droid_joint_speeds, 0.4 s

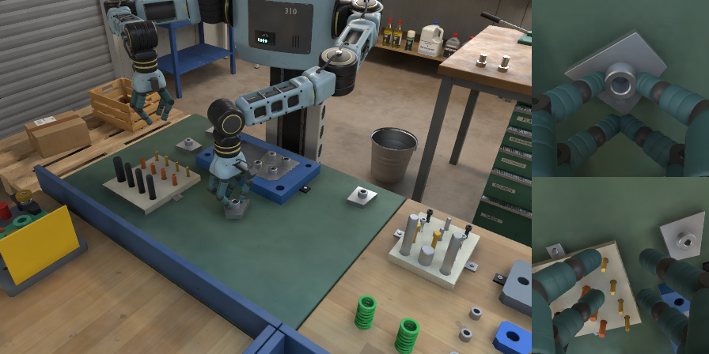R joints 80 64 -78 115 87 -94 -96, 433 -257 1016, 0 0 -100, -83 56 0, 27, tips 19 -22 131, 19 22 131, -19 22 131, -19 -21 131. L joints 78 3 -88 47 -99 83 17, 580 35 914, 0 0 -100, 89 -45 0, 17, tips 19 17 130, 19 -17 131, -19 -6 127, -19 6 127. Torso joints 746. Base. Camera 1346 405 1570, -77 -28 -57, -35 94 1

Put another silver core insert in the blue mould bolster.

[0.00, 0.00, 0.00, 0.00, 0.00, 0.00, 0.00, 0.76, 0.000, 0.000, 0.000, 0.000, 0.000, 0.000, 0.000, 0.000, 0.000, 0.000, 0.000, 0.000, 0.14, 0.35, 0.04, 0.94, 0.06, 0.22, 0.19, 0.98, 0.000, 0.000, 0.000, 0.000, 0.000, 0.000, 0.000, 0.000, 0.000, 0.000, 0.000, 0.000, 0.000, 0.000, 0.000, 0.000]
